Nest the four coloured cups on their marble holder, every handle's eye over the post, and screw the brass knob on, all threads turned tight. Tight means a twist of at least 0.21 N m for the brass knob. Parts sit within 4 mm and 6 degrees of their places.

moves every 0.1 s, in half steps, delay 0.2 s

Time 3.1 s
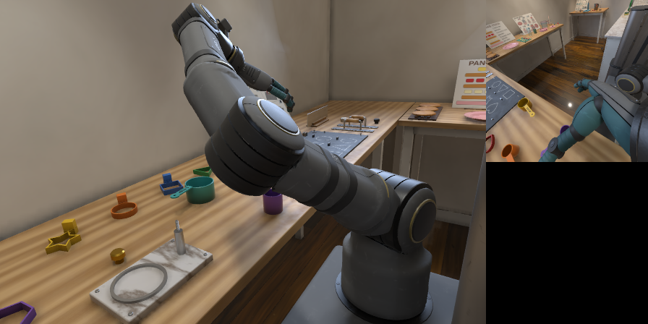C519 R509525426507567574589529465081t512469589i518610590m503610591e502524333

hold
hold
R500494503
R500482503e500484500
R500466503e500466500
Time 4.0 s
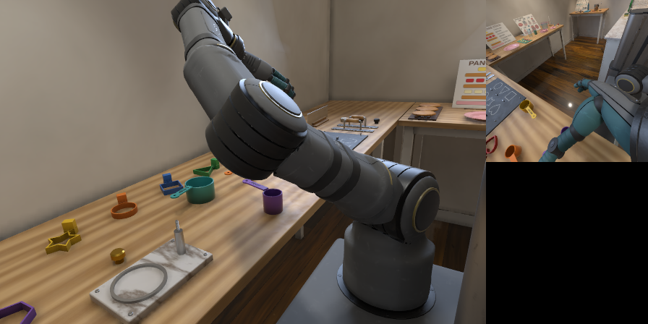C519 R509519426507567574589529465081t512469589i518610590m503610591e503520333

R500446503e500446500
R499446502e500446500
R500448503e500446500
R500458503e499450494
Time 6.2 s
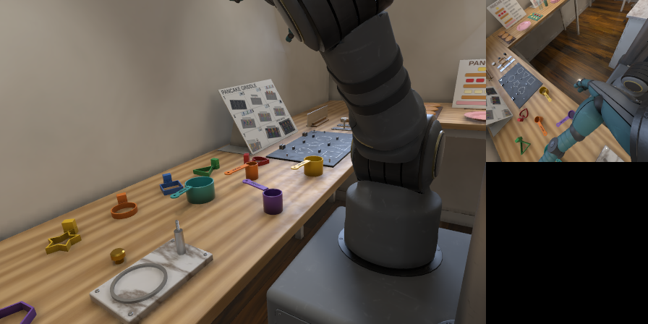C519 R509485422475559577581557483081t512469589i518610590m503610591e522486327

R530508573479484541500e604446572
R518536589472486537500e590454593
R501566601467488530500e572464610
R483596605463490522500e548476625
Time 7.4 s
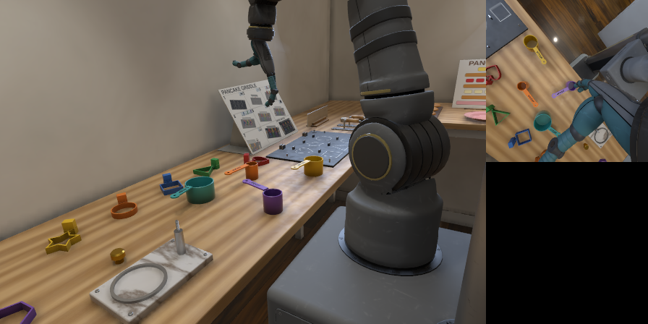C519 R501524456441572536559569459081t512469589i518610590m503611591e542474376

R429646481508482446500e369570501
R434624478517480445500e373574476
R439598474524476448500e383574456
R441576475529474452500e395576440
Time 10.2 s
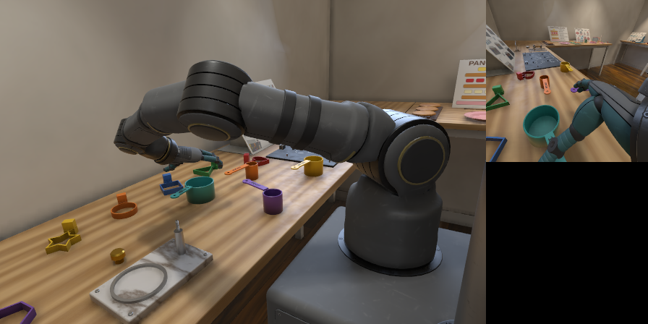C519 R462571446492575565599500512081t512470591i518608592m503609592e491515354

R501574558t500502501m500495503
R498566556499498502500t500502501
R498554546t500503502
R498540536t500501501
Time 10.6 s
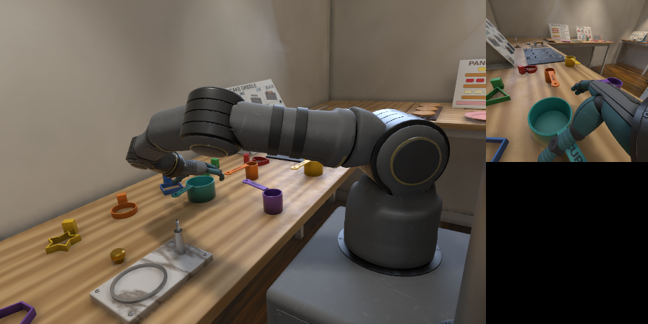C519 R462583455492575565599500512081t512474594i518601596m503603597e488523362

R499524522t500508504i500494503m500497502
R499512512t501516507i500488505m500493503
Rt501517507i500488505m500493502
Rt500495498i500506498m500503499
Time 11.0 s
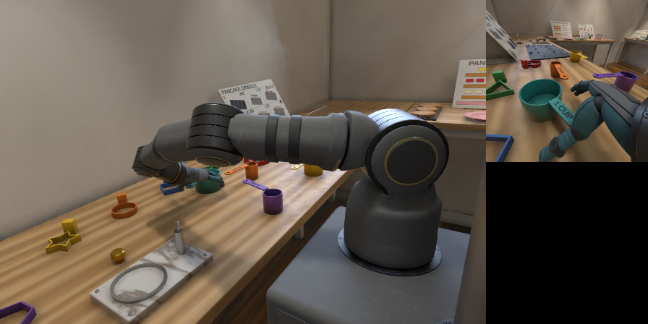C519 R462590461492576565599500513081t512480597i518598598m503600598e488530369

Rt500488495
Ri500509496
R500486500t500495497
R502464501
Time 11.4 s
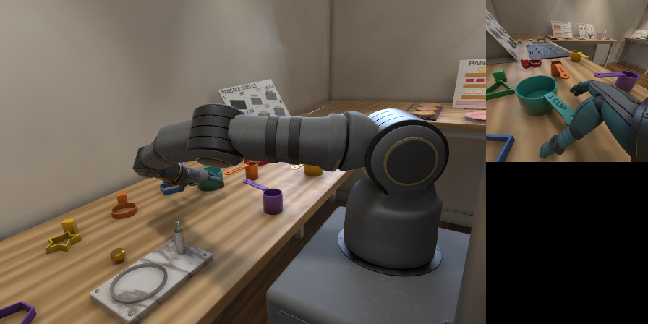C519 R461590461491576565599500513081t513480598i518600598m503600598e488530370

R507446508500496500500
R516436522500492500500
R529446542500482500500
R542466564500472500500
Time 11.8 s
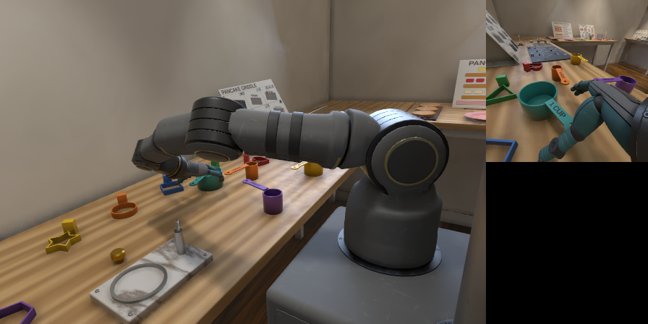C519 R462585462490576565599500514081t513478596i518601597m503601598e488527369

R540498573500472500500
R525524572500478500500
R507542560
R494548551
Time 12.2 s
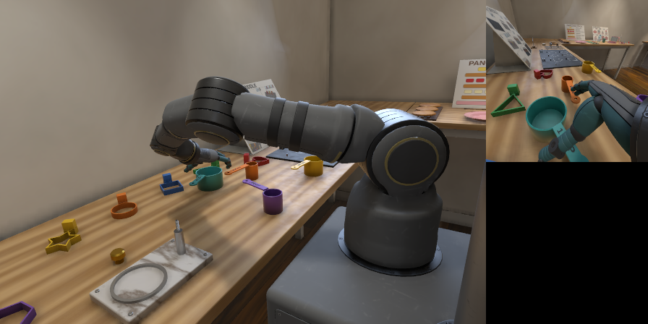C519 R467580472482576563596500528081t513477596i518601597m503601598e490520369

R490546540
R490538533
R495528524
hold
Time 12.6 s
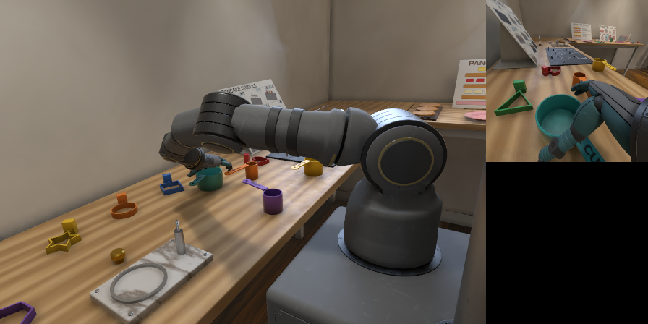C519 R467587479480576562595500531081t513477596i518601597m503601598e491527377

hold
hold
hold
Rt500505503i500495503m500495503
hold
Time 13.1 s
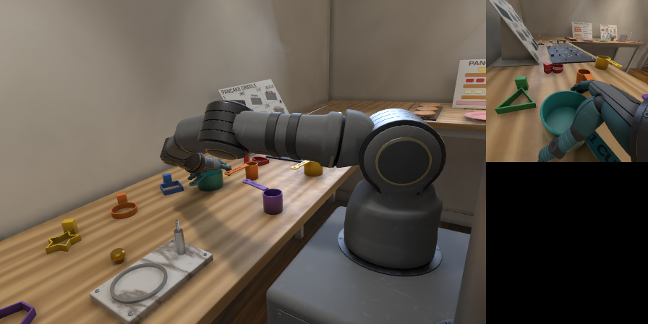C519 R466590482479576562595500531081t513477596i518601597m503601598e491531381

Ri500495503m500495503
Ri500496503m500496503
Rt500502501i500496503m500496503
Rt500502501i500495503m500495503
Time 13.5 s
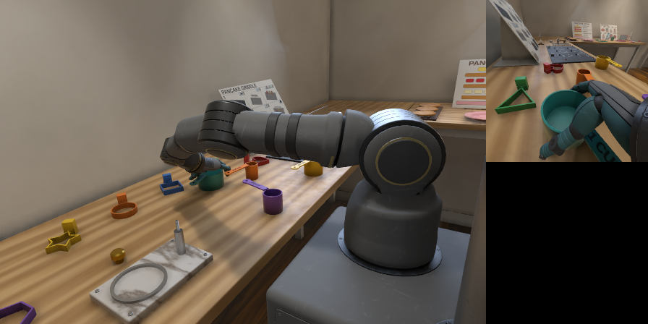C519 R466590482479576562595500531081t513482599i518596600m503596601e491531381

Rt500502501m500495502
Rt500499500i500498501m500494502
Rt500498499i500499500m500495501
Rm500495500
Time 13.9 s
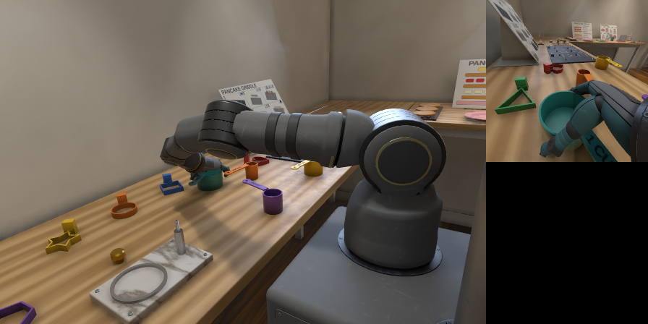C519 R466590482479576562595500531081t513484600i518593603m503590605e491530381

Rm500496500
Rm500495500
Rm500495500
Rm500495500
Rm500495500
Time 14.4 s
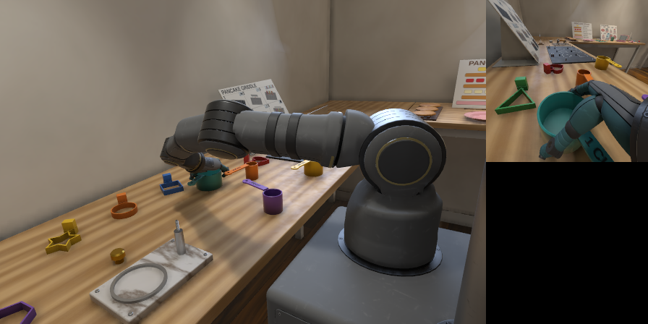C519 R466590482479576562595500531081t513481599i518591604m503584605e491530381

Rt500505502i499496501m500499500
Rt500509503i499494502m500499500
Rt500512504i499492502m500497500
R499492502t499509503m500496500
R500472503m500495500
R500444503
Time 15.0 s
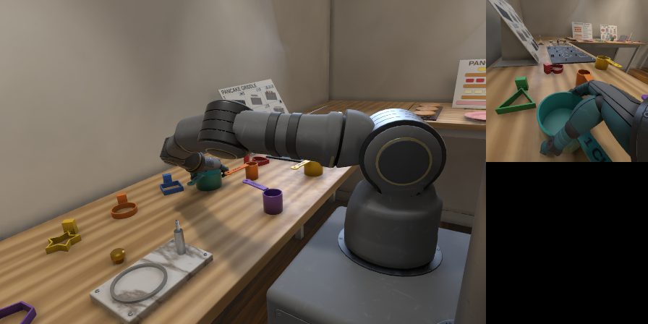C519 R466590482479576562595500531081t514486600i518589604m503581605e491530381

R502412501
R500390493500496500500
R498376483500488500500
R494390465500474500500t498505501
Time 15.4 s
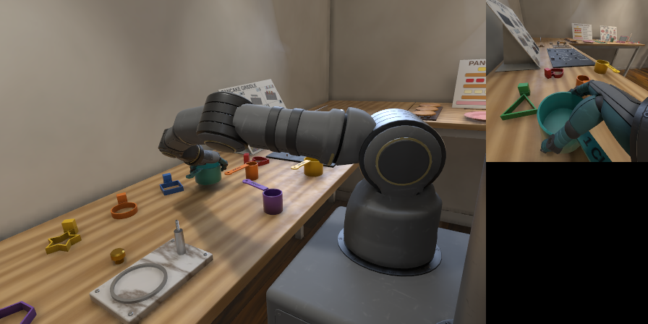C519 R466585482479576562595500531081t514487601i518590604m503581605e492526380

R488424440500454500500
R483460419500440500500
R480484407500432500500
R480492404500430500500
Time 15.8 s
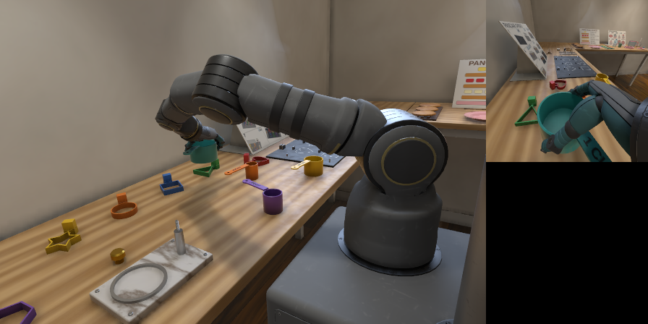C519 R464564477471576559590501544081t513487601i518589604m503581605e493511371

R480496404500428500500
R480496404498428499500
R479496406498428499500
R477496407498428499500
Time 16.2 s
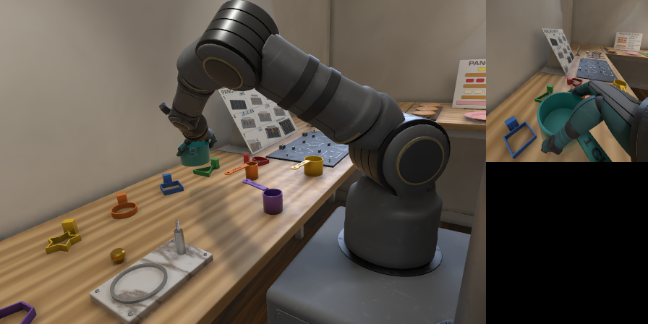C519 R460562461450575543565500576081t513487601i518589604m503581605e500497355

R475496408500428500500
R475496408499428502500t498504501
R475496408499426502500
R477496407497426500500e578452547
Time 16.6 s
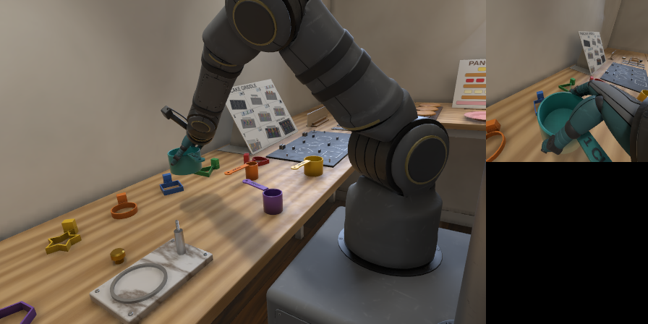C519 R456561444438576519528500596081t513487601i518589604m503581605e511486352

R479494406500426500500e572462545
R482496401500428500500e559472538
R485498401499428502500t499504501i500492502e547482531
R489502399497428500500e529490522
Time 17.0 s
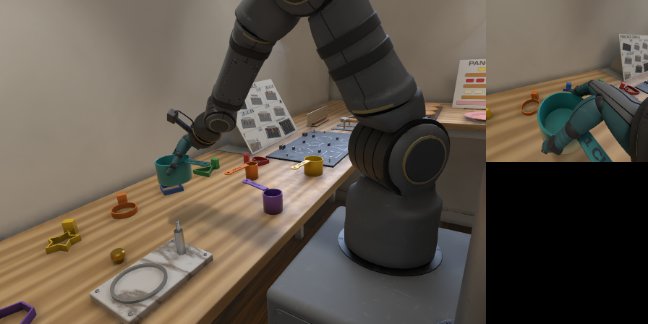C519 R451561427435576491486500599081t512487601i518589604m503581605e524477357

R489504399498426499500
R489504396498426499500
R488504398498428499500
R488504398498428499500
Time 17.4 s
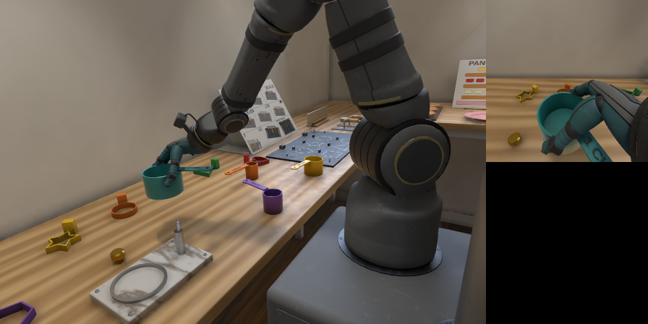C519 R449561408445576465446500584081t512486601i518589604m503581605e530475361

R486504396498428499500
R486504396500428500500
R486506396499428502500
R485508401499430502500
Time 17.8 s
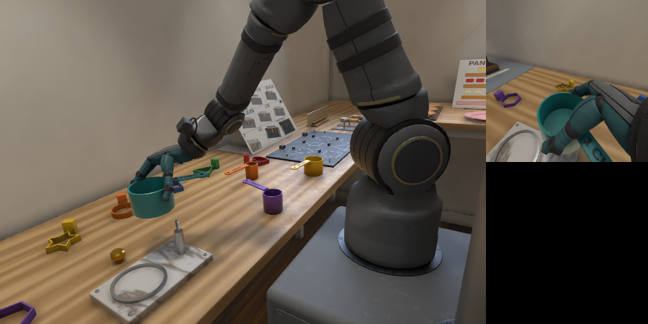C519 R448562389464576445416500555081t512486601i519589604m503581605e528475362

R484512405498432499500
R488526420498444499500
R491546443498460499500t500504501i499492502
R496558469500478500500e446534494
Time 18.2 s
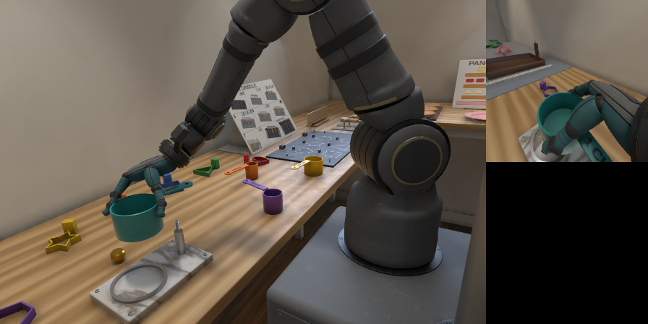C519 R446563371489576435401500516081t512486601i519589604m503581605e522478361

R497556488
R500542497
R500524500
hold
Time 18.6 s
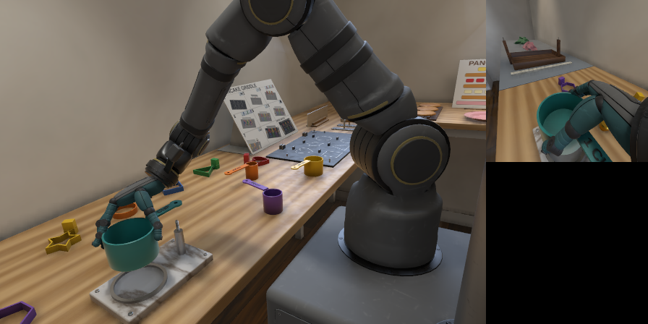C519 R446571363502575434400501498081t513486600i518588605m503580605e513484360

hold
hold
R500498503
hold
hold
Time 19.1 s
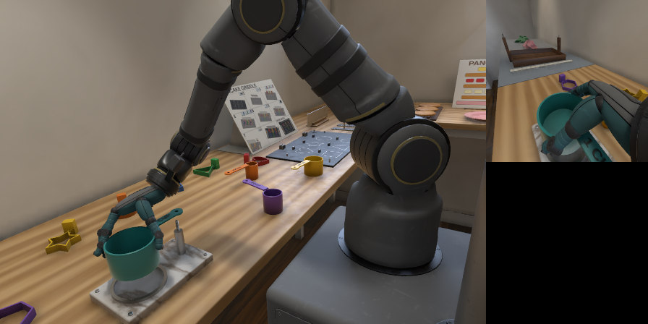C519 R445575363502576434400500498081t513486600i518588605m503580605e511485360

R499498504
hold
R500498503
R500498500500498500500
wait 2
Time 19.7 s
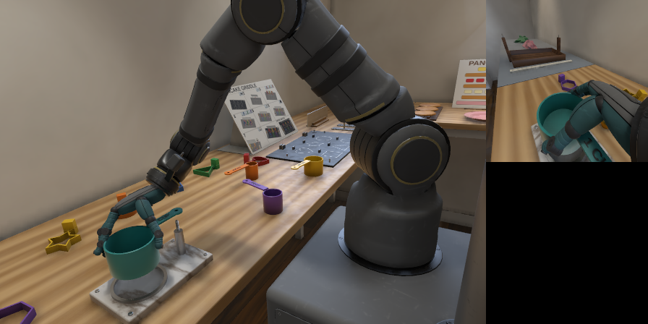C519 R445575363502576434400500498081t513486600i518588605m503580605e511485360

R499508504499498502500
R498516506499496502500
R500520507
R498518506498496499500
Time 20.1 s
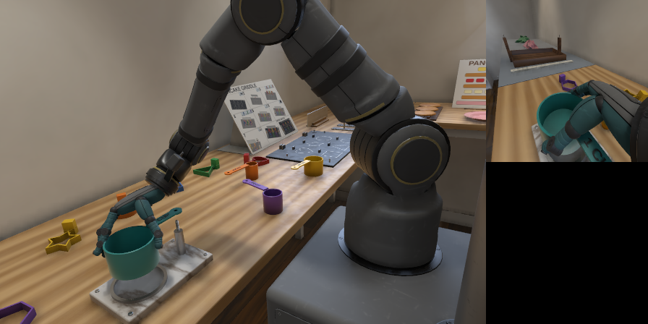C519 R445575363502576435400500497081t513486600i518588605m503580605e511486360

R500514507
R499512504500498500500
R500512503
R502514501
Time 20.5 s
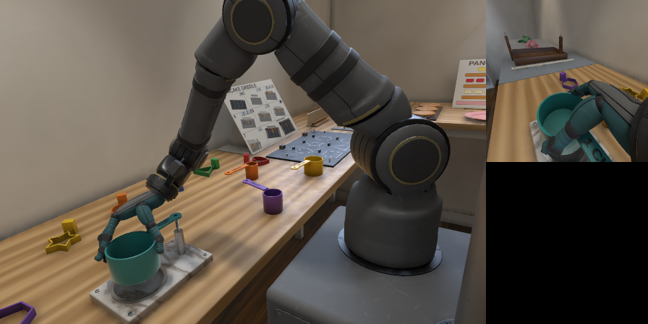C519 R445578364504575434400500494081t513486600i518588605m503580605e508488361

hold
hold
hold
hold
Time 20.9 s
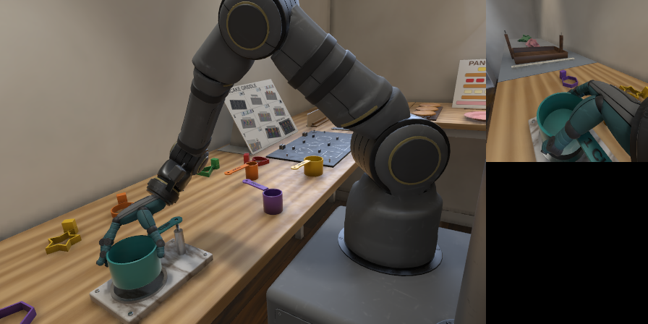C519 R445580364504575434400500494081t513486600i518588605m503580605e507489362

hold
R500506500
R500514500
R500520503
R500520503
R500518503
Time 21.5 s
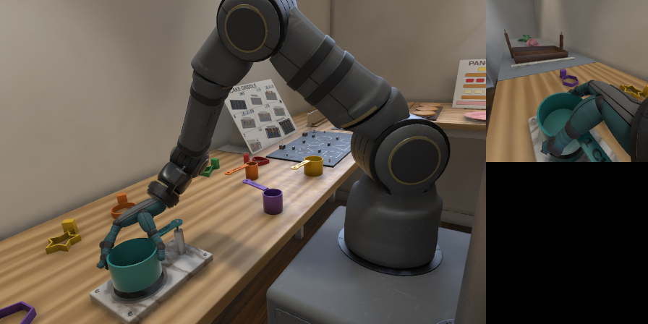C519 R445582364504575434400500494081t513486600i518588605m503580605e506490362

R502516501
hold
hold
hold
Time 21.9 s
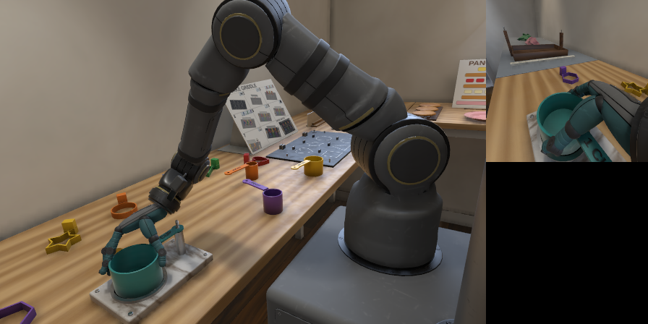C519 R445585364504575434400500494081t513486600i518588605m503580605e504492363

hold
hold
R500500500
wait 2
R500502500t500502501i499497501m500498500
Rt499500500i500501500m499500500
Rt500499500m500501500
R500496503t499499499i500501500m500501500
R500478510t500498499i500501499m500502500
R500454520t502498499i500502499m500503500
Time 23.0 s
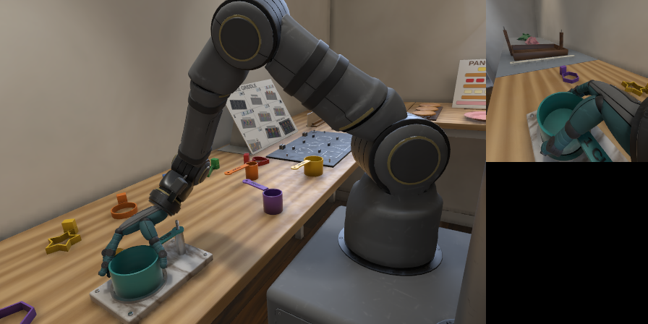C519 R445586364504575434400500494081t513484600i518589604m503582605e504493363

R499424534t501492496i500510494m500513497
R504406548503502502500t500491494i500511493m500516493
R520414570516512509500t498494496m500515493
R541432591531524519500t499499499
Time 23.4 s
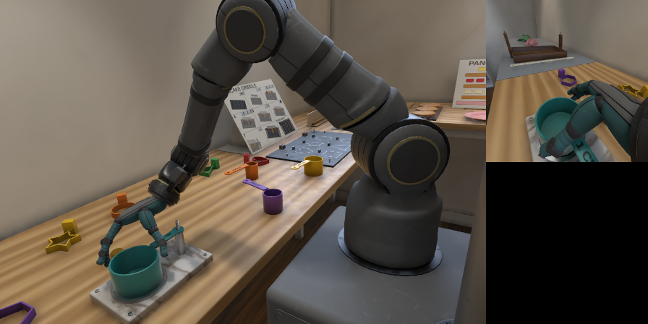C519 R445579367504575434400500494081t514480598i518593602m503587605e507490363

R558456605545534527500t500503502
R568470612553536530500
R571480612557536531500t500502501
R572484613560534530500
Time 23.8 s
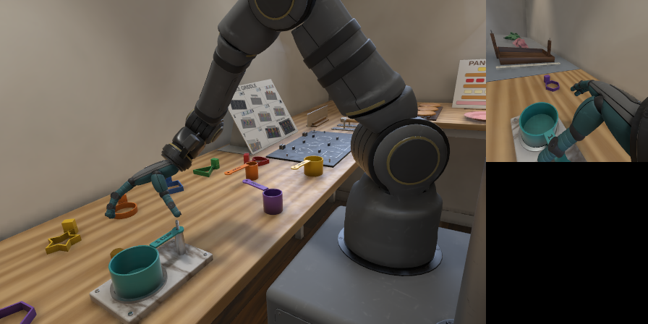C519 R449567381490584446401491505081t513475595i518601597m503601598e519480363

R571484612561532529500
R570486613562528527500
R570486613563524526500
R567488614565522524500e497502508
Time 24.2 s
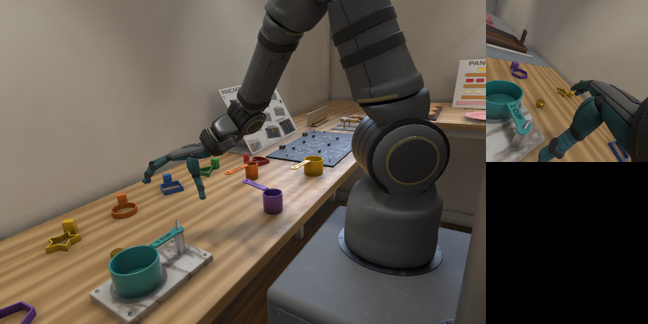C519 R460564401465592481407468518081t513477596i518601597m503602598e534474364

R565488610564518521500e472510511
R560488606561516519500
R555488597555512517500
R549492585549508512500
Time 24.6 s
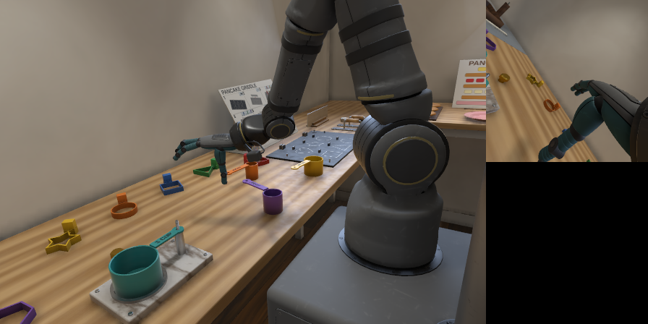C519 R472562421452585519415449515081t513477596i518601597m503602598e535474366

R539494567540506510500
R530496553532504507500
R517498533519502505500
R509498517
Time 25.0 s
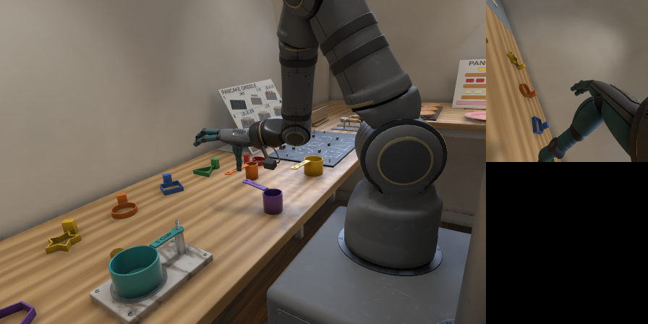C519 R480560436447571546420439502081t513477596i518601597m503602598e526478371

hold
hold
hold
hold
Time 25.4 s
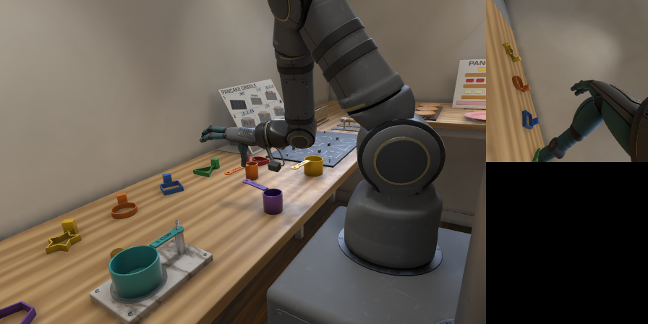C519 R483559441446566552422438498081t513477596i518601597m503602598e523480374

Rt500501501i500499502m501499501
Rt500505503i501495504m501496502
Rt502508505i501490506m502492505
Rt500510506i501490506m502490506
Rt500508504i501493504m501492505
